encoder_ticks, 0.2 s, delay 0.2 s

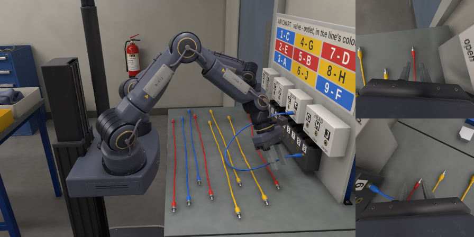R joints -34 54 -37 86 -28 38 85, 601 -210 88, 32 -39 -86, -81 -59 -3, 38. L joints 22 57 33 62 -81 75 101, 647 390 93, 15 48 -86, 97 -25 3, 24. Torso joints 528. Base. Camera 255 -1045 639, 1 92 -40, 100 -2 -3
1662,2658,1625,3028,1728,2475,3013,38,2296,2693,2421,2751,1124,2896,3196,24,528,0,0,2048

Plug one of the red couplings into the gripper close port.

1679,2748,1615,2969,1776,2527,3100,38,2318,2781,2404,2612,1119,2906,3206,24,529,0,0,2048
